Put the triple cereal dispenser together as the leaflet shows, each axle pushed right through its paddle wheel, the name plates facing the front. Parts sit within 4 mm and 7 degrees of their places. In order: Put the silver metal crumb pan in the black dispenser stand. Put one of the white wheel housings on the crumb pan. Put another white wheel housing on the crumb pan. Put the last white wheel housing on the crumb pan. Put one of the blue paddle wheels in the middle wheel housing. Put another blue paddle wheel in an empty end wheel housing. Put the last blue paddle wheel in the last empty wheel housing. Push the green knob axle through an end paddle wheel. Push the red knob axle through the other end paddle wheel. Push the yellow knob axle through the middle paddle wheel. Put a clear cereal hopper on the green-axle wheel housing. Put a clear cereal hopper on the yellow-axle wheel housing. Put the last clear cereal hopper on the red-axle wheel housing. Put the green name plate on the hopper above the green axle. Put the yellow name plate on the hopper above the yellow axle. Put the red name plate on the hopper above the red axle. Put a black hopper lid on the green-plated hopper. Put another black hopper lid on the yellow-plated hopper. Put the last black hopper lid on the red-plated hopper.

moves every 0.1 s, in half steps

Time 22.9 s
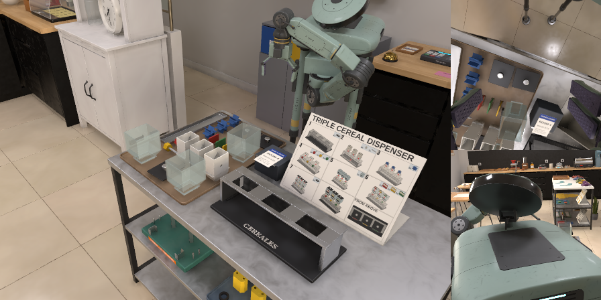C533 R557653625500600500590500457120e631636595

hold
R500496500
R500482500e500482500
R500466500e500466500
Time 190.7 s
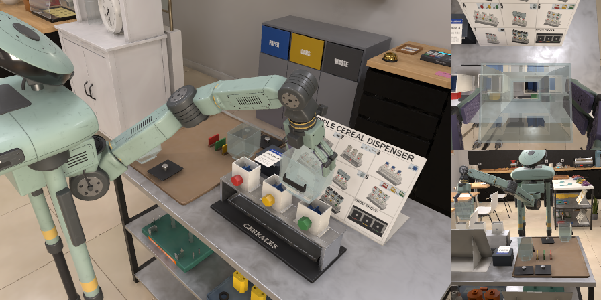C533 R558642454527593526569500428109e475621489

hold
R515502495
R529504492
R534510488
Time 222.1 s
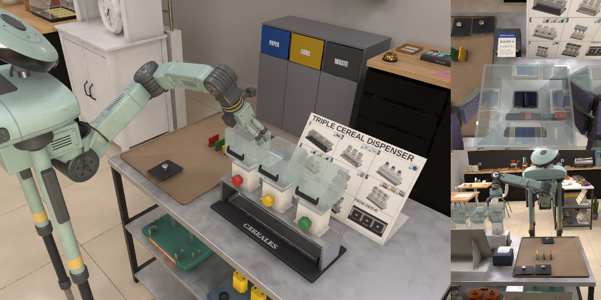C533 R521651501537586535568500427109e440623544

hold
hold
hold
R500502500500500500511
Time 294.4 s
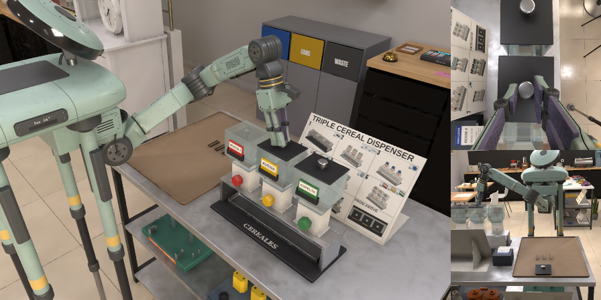C533 R542638476523594474428498431024e478628551

R499502498500500500518
hold
R500500500
hold
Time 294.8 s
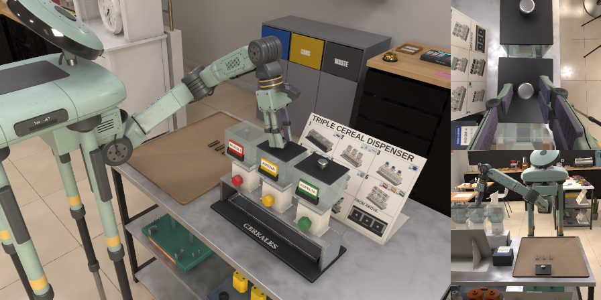C533 R542638475523594474428498431042e478628551

hold
hold
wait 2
R497488503
R494474506
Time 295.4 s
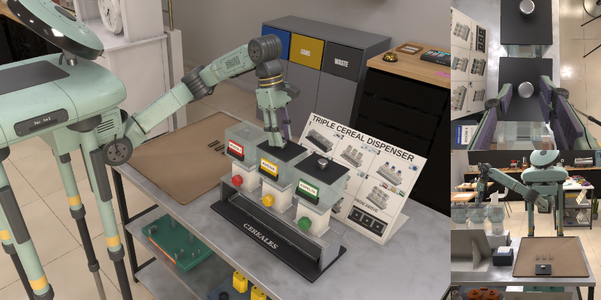C533 R541636476523594474428498431042e478628551

R492468509
R492472509
R496484506
hold
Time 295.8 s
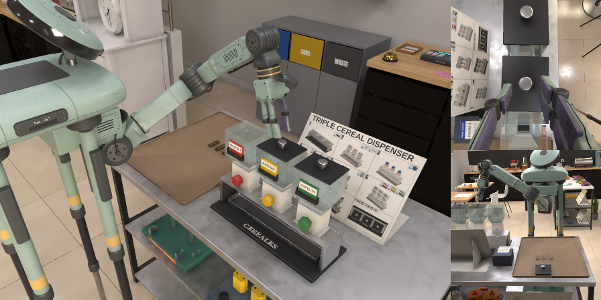C533 R540632477523594474428498431042e477625550

hold
R498490520
R495482542500500500503e491500518
R492484570e483506537
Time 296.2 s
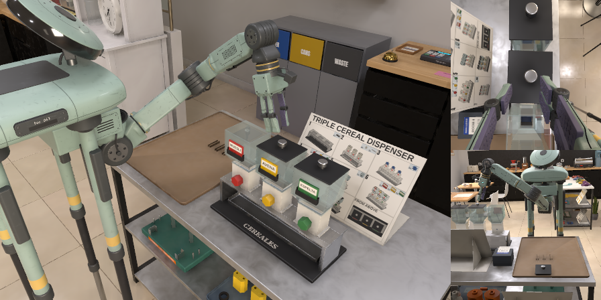C533 R539629483523594474428498431045e476625552

R489494592501498502500e474512553
R488506608501488504500
R486516608502478506500
R487522606504470507500
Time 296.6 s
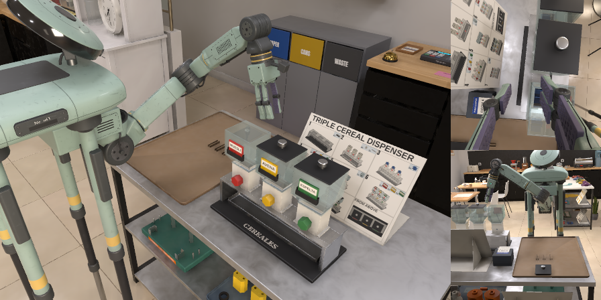C533 R537631506523594477436497423045e468627565

R488526608504464507500
R488532608504462507500
R487534606504462507500
R487536606504462507500
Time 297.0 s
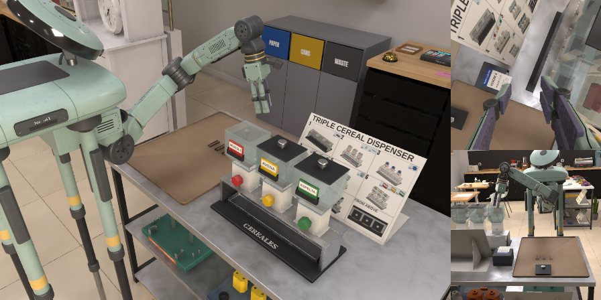C533 R534638529524596487461497408045e458630577

R488536601504462505500e457520542
R488540601503462503500
R488542601503462503500
R488544601503462503500
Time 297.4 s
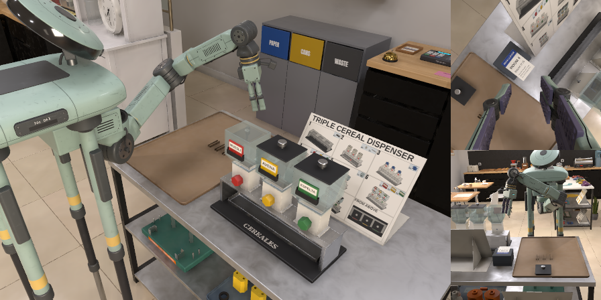C533 R531647552524597496489498401045e448634586

R488546597504462501500
R488548597504462499500
R488550597504462499500
R488552597504462499500
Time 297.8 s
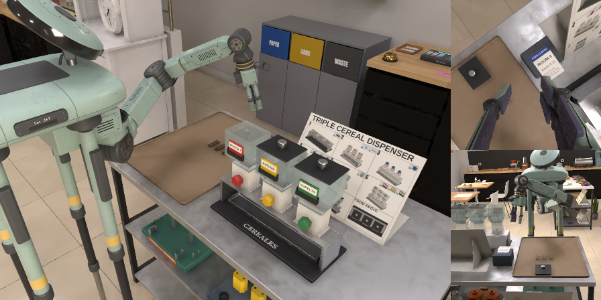C533 R528658573525597505518501402045e437639593

R488554595504462499500
R487556593503462497500e465534522
R488558591503462495500e465534520
R490564588503464495500e466532518
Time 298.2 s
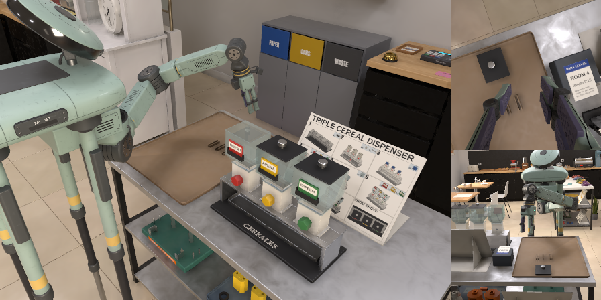C533 R526670593525596514545501411045e429645598

R490568588504462494500e465532516
R490570584504462492500e469536515
R489574580504466492500e473540513
R490578571503478495500
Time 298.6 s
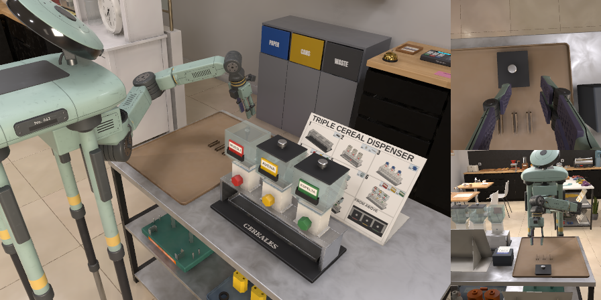C533 R523686611524594522567500425045e423653601

R491582562503488497500
R493572549502494499500
R496558533
R499532515
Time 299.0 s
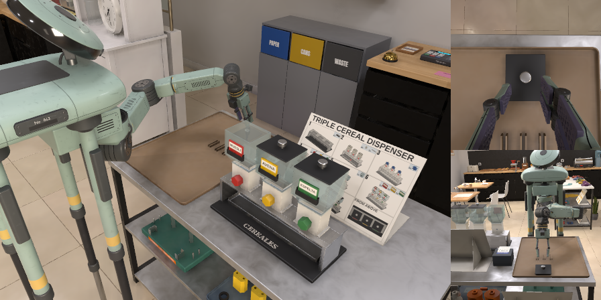C533 R522701621524594523569500428045e419661602

R499510504
hold
hold
R505516503
R509536508
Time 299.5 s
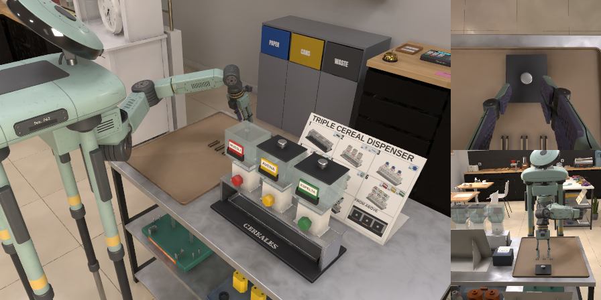C533 R523702621524594524569500428045e419663602

R512548511
R513546513
R512544511
R511538509
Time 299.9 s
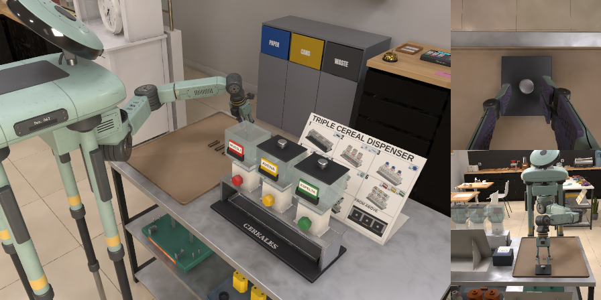C533 R525712624524594524569500428045e421668602

R506522504
hold
hold
R500498500499498498470
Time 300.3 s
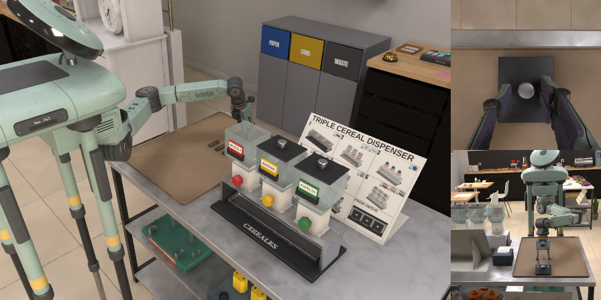C533 R526715624524594524569501428045e422669602

hold
R500500500500500500500
hold
hold
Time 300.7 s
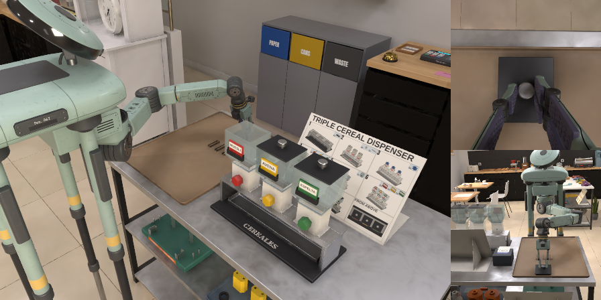C533 R526715624524594524570500428025e422669602

hold
hold
hold
hold
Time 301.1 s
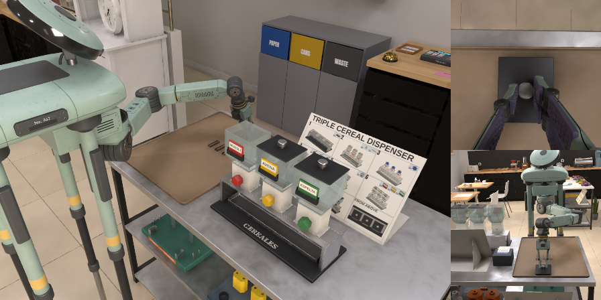C533 R526715624524594524570500428024e422669602

hold
R499476498
R498448494
R497420484
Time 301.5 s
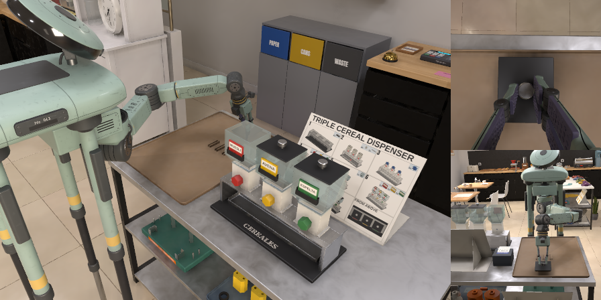C533 R526708623524594524570500428024e422666602

R494408475
R493400467
R490402459e506454494
R490406451
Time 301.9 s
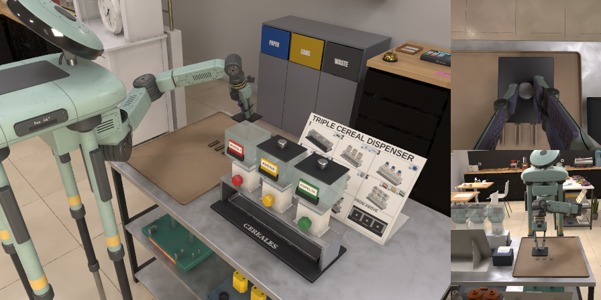C533 R524686615525594524570500428024e422656601

R488410447
R488414441501504502500
R486418433499510503500
R484422427497520505500
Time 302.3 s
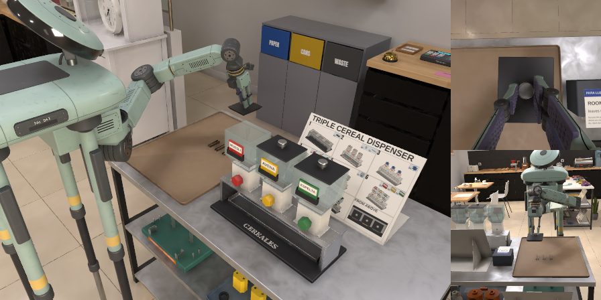C533 R521668602525594523566501425024e423645599

R484426423498530507500
R482430417498536507500
R482438415496536508500
R481440412496536506500
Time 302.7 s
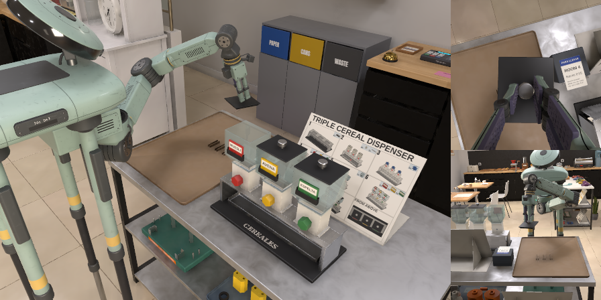C533 R517653584525596515545502411024e424638596

R482444409497536505500e504456482
R481450405497536505500e504456480
R480452403497536503500
R481458405497536503500
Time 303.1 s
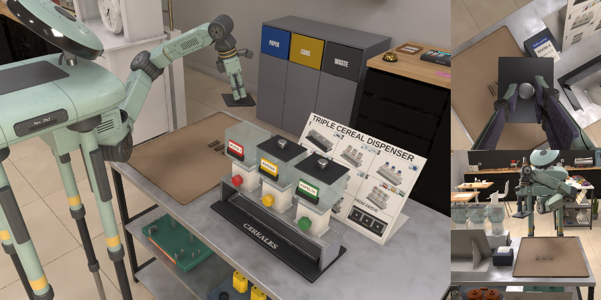C533 R513642563526596507519502402024e426629592

R480460403497536503500
R479464400496536501500
R479468400496536501500
R478470398496536501500
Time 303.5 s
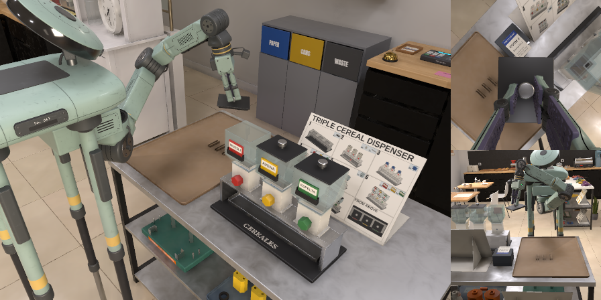C533 R508634542525597499493501400024e431625589

R478472398496536501500
R477474396497538499500
R477478396497538497500e543490477
R477482394497536497500e546492474
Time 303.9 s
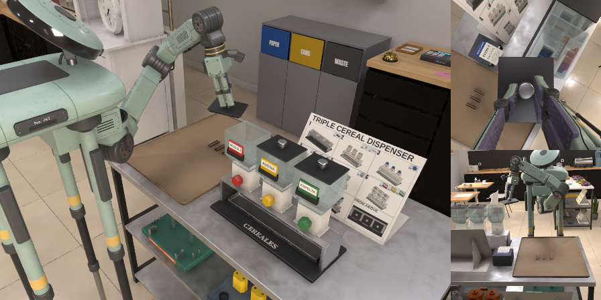C533 R503629519525596490466500406024e439621583

R479484395497536497500e557498468
R477486396497536497500e558500466
R477488394496536495500
R477492396496534495500
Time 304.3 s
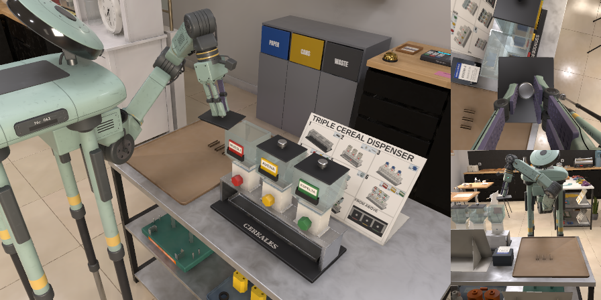C533 R498626496524595482442500418024e451620576

R479496400496532495500
R482500417496528495500
R487502437496522495500
R493500467497512497500
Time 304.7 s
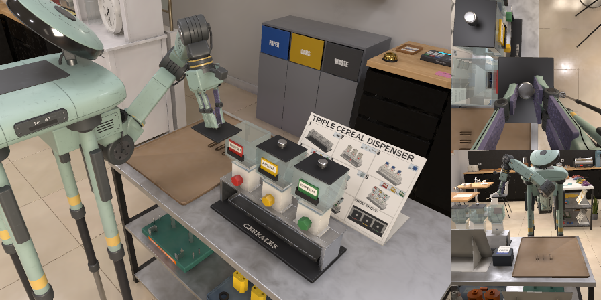C533 R495626480524594476428501431024e458617568

R499500490
hold
hold
hold
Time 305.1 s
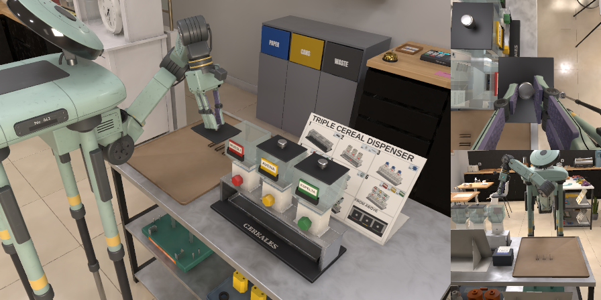C533 R495626479524594476428500431024e458617567

R516500516
R536502532
R554506547501500502500e511526513
R562508553501498502500
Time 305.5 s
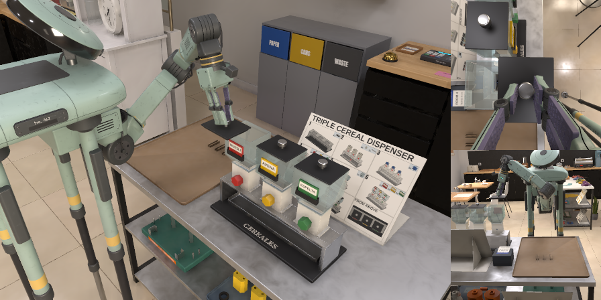C533 R503627487523594476428500431024e459621569

R567514553501498502500
R562518553
R554524547
R545526540
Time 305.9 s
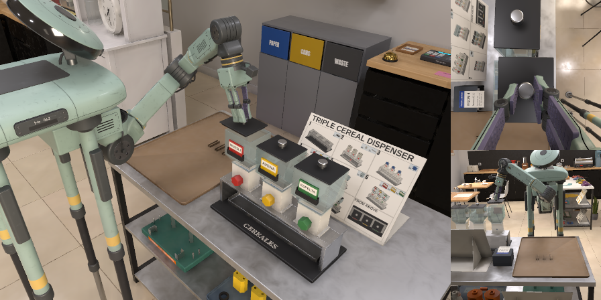C533 R516632498522595476428499431024e461626572

R529526522
R512528511
R501526502
R500522500
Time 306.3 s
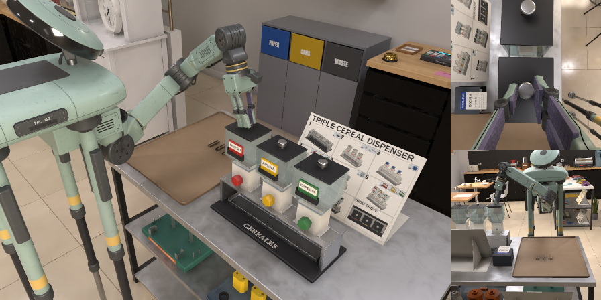C533 R519637500523595476428500430024e461630575

R500512500
hold
hold
R499500498500500500518
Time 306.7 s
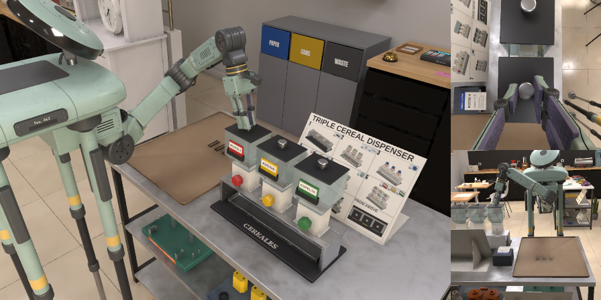C533 R519639500523594476428500430024e461631575

hold
R500500500
hold
hold
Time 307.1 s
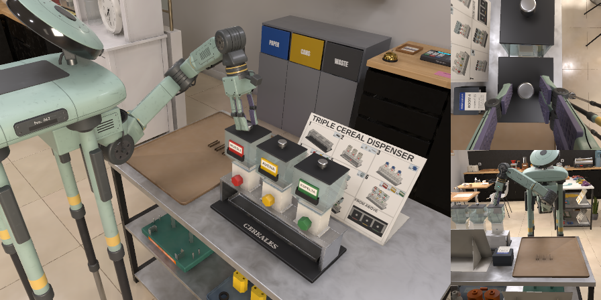C533 R519639500523594476428500430042e461631575

hold
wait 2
R495480504
R486460509
R468454511
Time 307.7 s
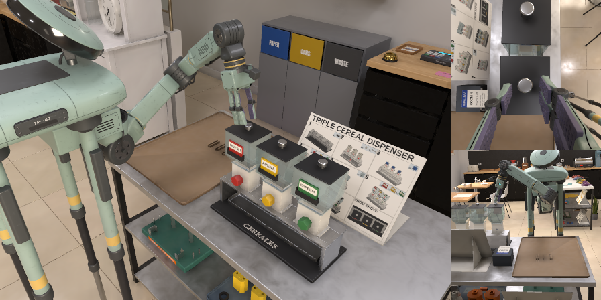C533 R517633501523594476428500430042e460629575

R449462511499500496540e477490512
R430470511497500486540e462500530
R417474509499500477540e448506541
R408478508498500475540
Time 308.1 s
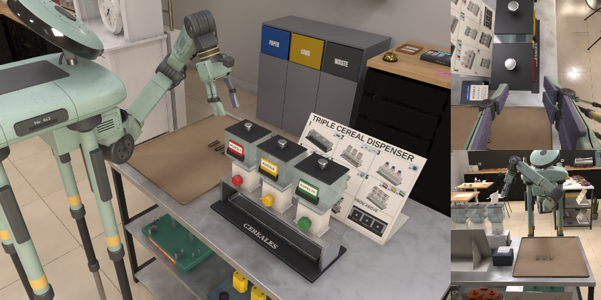C533 R501626503535591475429508430058e451628581

R412484509497500480540
R425494509498500488540
R445504506499502496540
R471504501501502502540
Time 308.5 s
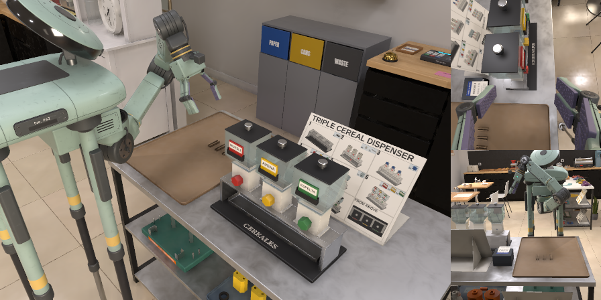C533 R486625505542587474429513430093e442630587

R490502501
R499500498501500502500
hold
R500500500
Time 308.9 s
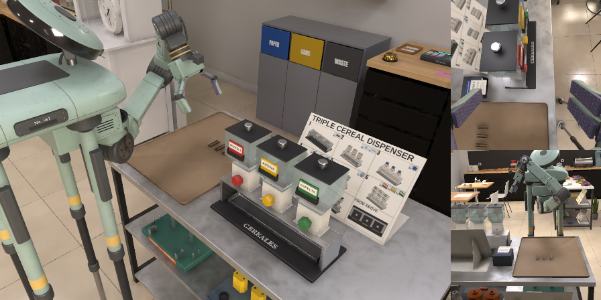C533 R486625505541587474429513430120e441630587

hold
hold
hold
hold
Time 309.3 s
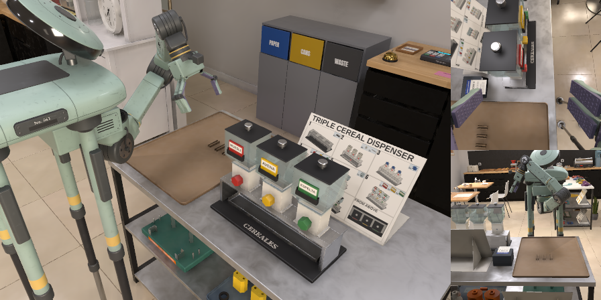C533 R485625505541587474429513430120e441630587

hold
hold
hold
hold
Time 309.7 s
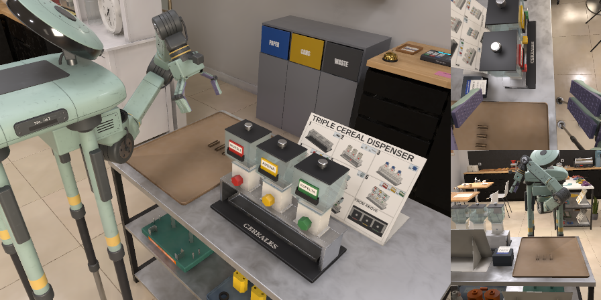C533 R485625505541587474429513430120e441630587

done
